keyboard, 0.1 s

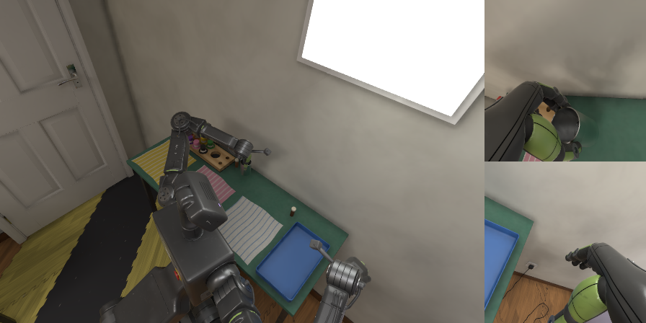R 346 822 306, 0 100 0, 83 0 56, 96, tips 15 -12 123, 21 106 124, 4 106 125, -13 107 122, -28 104 102. L 62 934 888, 0 100 0, -5 0 -100, 47, tips 15 -15 124, 24 -78 125, 6 -77 125, -10 -42 56, -22 -42 51. Base. Camera 1076, 3 72 69, 100 -5 0

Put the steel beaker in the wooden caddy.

L> a16 w15 e1 x15
